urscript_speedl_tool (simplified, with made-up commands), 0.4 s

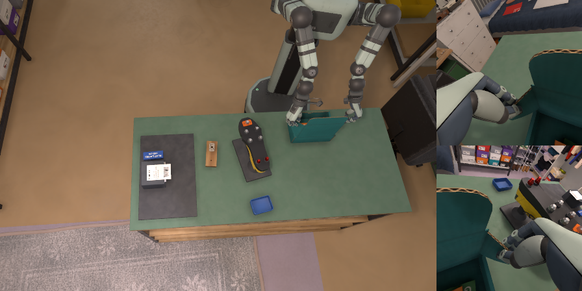R 444 1315 668, 38 92 -13, -74 21 -64, 0, tips 12 31 105, 19 41 105, 3 43 105, -11 44 102. L 691 1308 687, -36 91 -20, -82 -20 54, 0, tips 12 -30 105, 16 -41 105, 3 -42 105, -10 -42 102. Base. Camera 1492, 4 92 38, 100 -5 0

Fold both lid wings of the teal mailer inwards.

right: speedl(in_tool([-0.013, -0.044, 0.015, -0.09, 0.42, 0.53]), a=5)
right: rq_move(255)
right: set_thumb([0.003, 0.000, 0.001])
right: set_index([0.000, -0.003, 0.000])
right: set_middle([0.000, 0.000, 0.000])
right: set_ring([0.000, 0.003, -0.001])
left: speedl(in_tool([-0.012, 0.044, 0.015, 0.09, 0.42, -0.51]), a=5)
left: rq_move(254)
left: set_thumb([0.000, 0.000, 0.000])
left: set_index([0.000, 0.000, 0.000])
left: set_middle([0.000, 0.000, 0.000])
left: set_ring([-0.001, -0.003, 0.001])
set_base([0.000, 0.000, 0.000])
